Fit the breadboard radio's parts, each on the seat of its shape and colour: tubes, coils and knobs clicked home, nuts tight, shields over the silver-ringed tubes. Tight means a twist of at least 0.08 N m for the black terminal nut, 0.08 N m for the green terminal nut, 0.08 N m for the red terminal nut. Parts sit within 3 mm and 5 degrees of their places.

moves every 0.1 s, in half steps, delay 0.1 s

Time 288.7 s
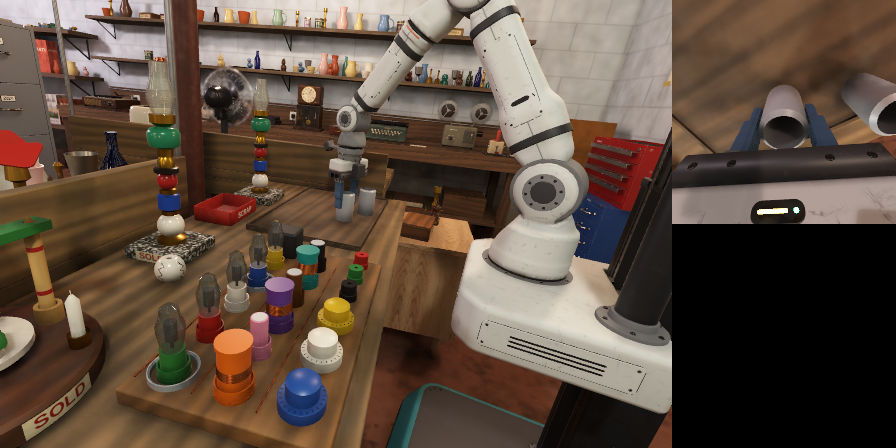C520 R511571482500600500567500574048e562447440

R486422457500492500500
R478424432500492500500
R472436414499492498500
R465452404499490498500
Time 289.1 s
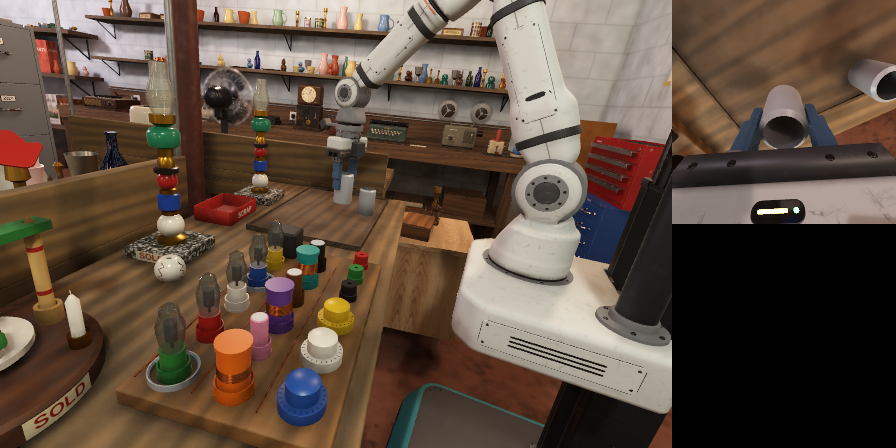C520 R508556471500600501564500577048e569441431

R465460400500490500500
R465468395498490501500
R464474393498490501500
R461480393498490501500
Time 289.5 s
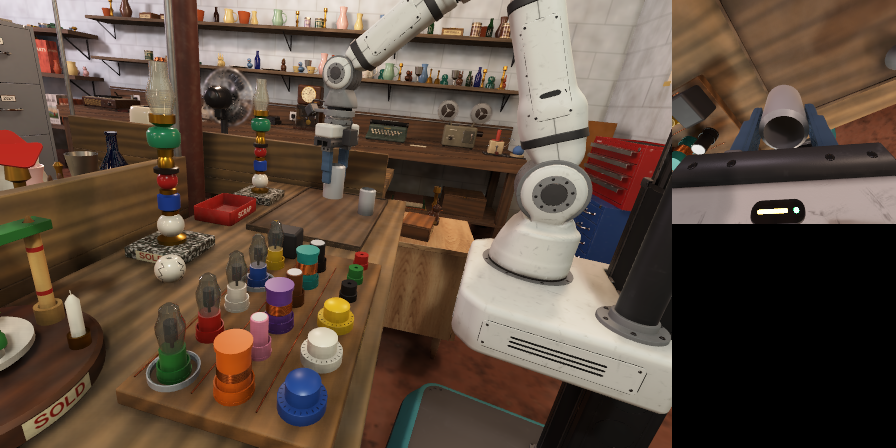C520 R500548450500600501558499582048e572438420

R461482393498492501500
R461486393497492499500
R463488392499490498500
R461488393500490500500
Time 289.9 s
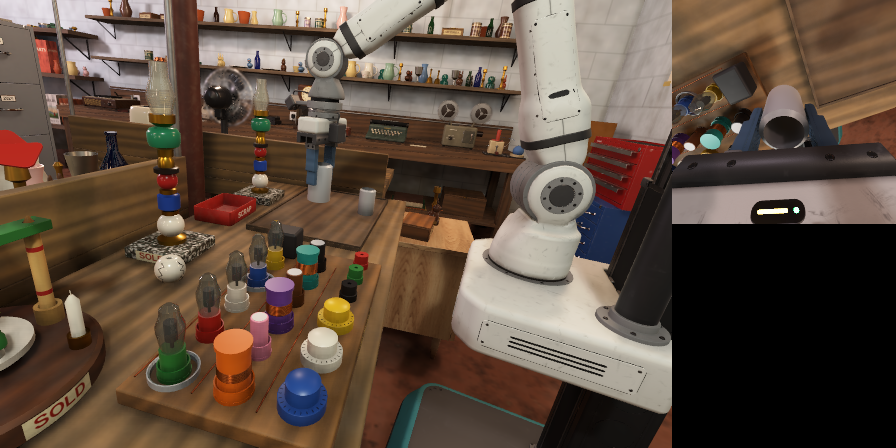C520 R492545427500600500552499585048e571437413

R461486393498490501500
R461488393498490501500
R460488391498492501500
R462488390500492500500
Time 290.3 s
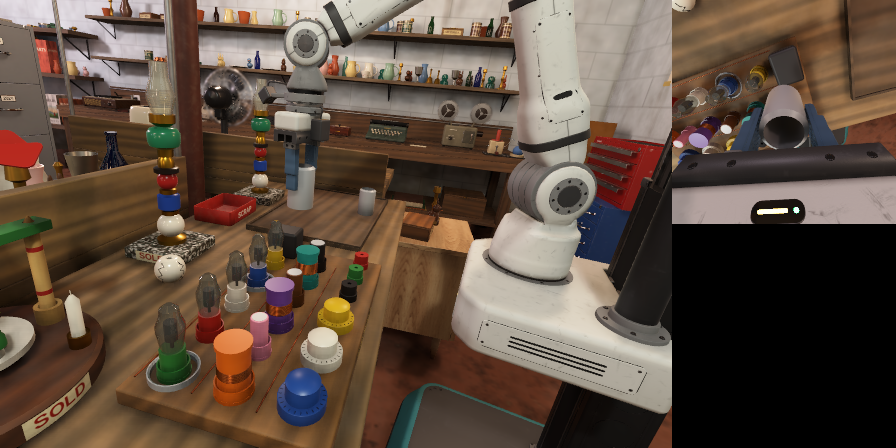C520 R483541401500600501546499589048e566439405

R461488393500490500500
R461488393498490501500
R461490393498490501500
R463492392497490499500
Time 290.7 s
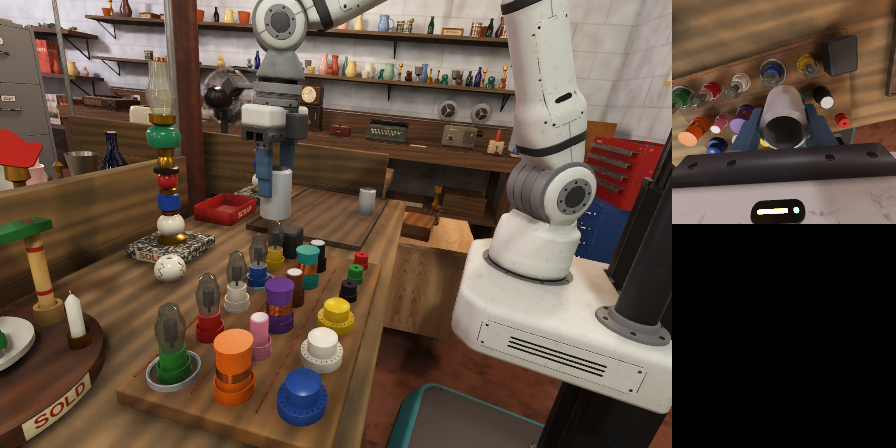C520 R476539381500600501540499592048e561442399

R462494390499492498500
R460498391500492500500
R460502391498490501500
R461506393498490501500
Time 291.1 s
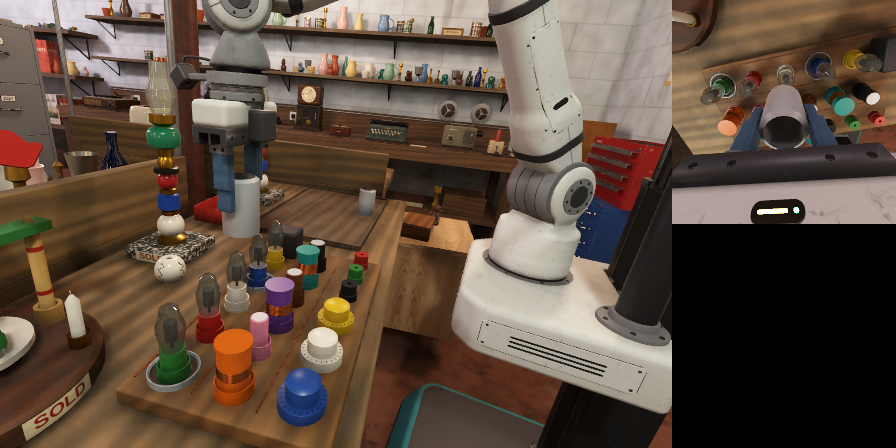C520 R468538357501600501534499594048e552448389

R462510394498490501500
R465516400498492501500
R469522414500492500500
R478522436500494500500
